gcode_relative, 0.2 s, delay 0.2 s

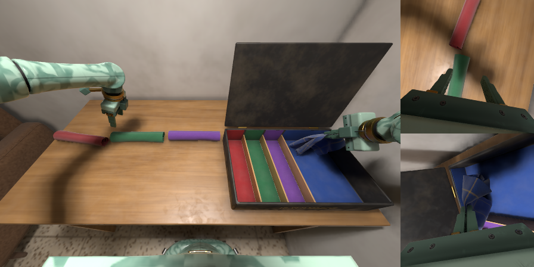R 481 -481 146, 57 -1 -82, -82 0 -57, 2. L 599 368 121, 1 35 -94, 100 -1 0, 66. Base. Head 0 50. Camera 167 0 530, 64 0 -77, 0 -100 0

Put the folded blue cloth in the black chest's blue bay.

T1 G91 G1 X-15.4 Y0.8 Z-2.0 A-0.1 B0.7 C-0.1 S0.0
